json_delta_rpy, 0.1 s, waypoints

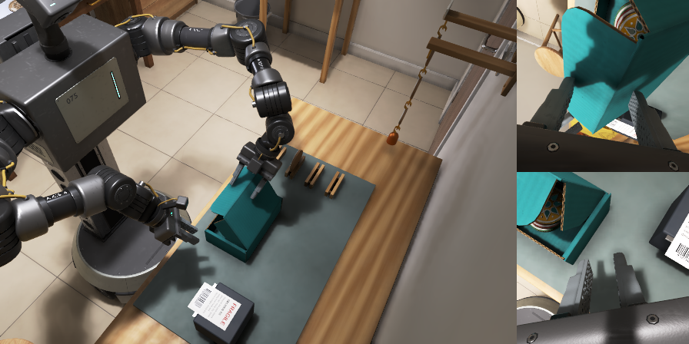R 552 -136 163, 49 31 -81, 68 -72 14, 25. L 592 54 183, -20 -50 -84, 97 0 -23, 60. Base. Camera 926 -484 1090, -29 53 -80, 86 51 3

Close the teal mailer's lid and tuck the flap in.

{"right": {"position": {"x": 10.9, "y": -35.7, "z": -14.6}, "rotation": {"roll": 20.2, "pitch": 6.0, "yaw": -4.2}}, "left": {"position": {"x": -1.6, "y": -0.5, "z": -10.2}, "rotation": {"roll": 0.1, "pitch": -4.0, "yaw": -0.2}}, "base": {"forward": -0.1, "left": 0.0, "turn_left": 0.0}}
